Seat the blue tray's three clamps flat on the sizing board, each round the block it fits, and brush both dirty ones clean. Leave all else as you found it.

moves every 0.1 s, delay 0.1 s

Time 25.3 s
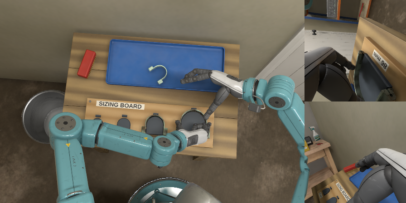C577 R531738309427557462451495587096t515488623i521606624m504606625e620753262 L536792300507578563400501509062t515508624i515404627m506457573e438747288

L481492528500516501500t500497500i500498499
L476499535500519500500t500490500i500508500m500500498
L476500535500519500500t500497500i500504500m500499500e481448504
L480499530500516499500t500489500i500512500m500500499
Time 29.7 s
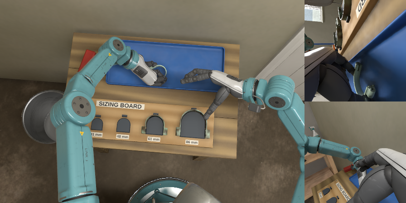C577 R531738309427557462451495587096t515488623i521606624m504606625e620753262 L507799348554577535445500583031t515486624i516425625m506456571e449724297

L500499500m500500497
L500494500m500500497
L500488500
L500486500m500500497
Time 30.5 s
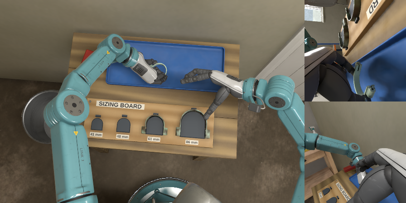C577 R531738309427557462451495587096t515488623i521606624m504606625e620753262 L507793348553577536445500583031t515486624i515425625m506456564e445719297

Lm500499499
L500499499
L496494494500496500500
L491489486500490500500e465482491
L485489476500486500500e449483482
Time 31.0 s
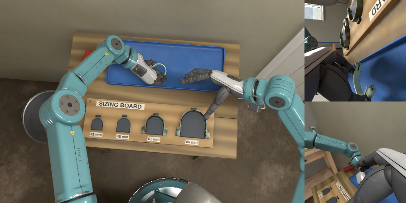C577 R531738309427557462451495587096t515488623i521606624m504606625e620753262 L506791346552577538441500581031t515486624i515425625m506455563e443718297

L482492469500483500500e447485477
L481496466500482500500
L480499464499482500500
L479499463499483500500
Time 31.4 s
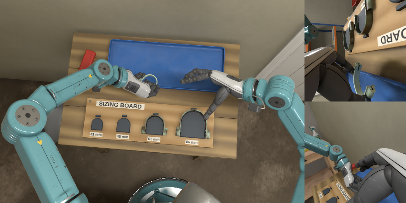C577 R531738309427557462451495587096t515488623i521606624m504606625e620753262 L498789334541577550423499564031t515486624i515425625m506455563e422710289

L479500463500483500500
L480500464500482500500
L481500465499482500500
L483499469499485500500
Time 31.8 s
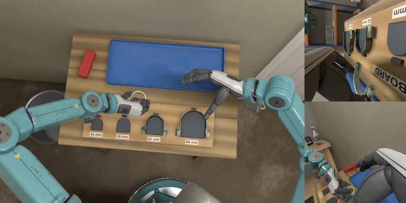C577 R531738309427557462450495587096t515488623i521606624m504606625e620753262 L488788320526577558409499541031t515486624i515425625m506455563e408705277

L485500474500487500500e479505474
L486501476500488500500e477515470
L483503471499486501500e474524461
L483504470499485501500e477529458
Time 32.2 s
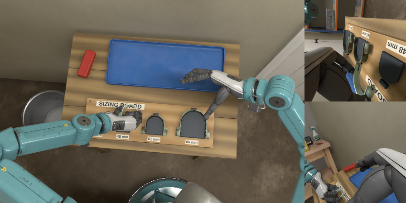C577 R531738309427557462451495587096t515488623i521606624m504606625e620753262 L481789309514577562403500523031t515486624i515425625m506455563e398707266

L488510478500489500500
L493516487500494500500
L497512494
hold
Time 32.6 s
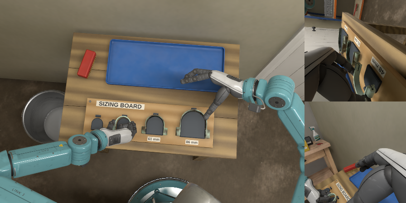C577 R531738309427557462451495587096t515488623i521606624m504606625e620753262 L476793301505578563400499509031t515486624i515425625m506455563e391717254

hold
hold
L501503500
L501505500e501505501
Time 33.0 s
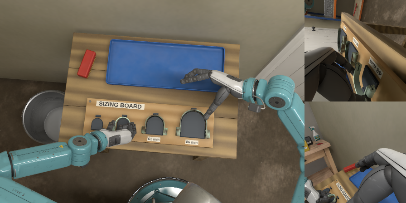C577 R531738309427557462451495587096t515488623i521606624m504606625e620753262 L475794300505578563400499509031t515486624i515425625m506455563e391718253

L501505501e500506500
L500504502e501506500
L500504502
L500504502
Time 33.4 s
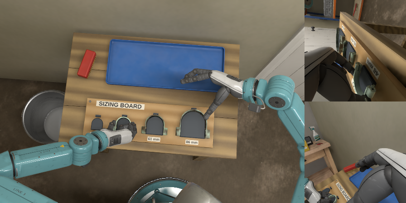C577 R531738309427557462451495587096t515488623i521606624m504606625e620753262 L476796301505578563400499509031t515486624i515425625m506455563e391720254

L501503503500501500500
L501503503
L500502502
hold
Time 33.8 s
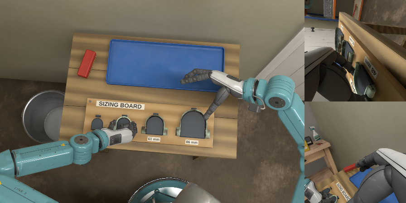C577 R531738309427557462450495587096t515488623i521606624m504606625e620753262 L476797301506578563401499510031t515486624i515425625m506455563e392720255

hold
Lt500489499i501511499
L499500501t500499500i500500501
L499499501t500501500i500499500
L500499501t500502500i500499500
L500499500t500502500i500499499
Lt500502500i500498500
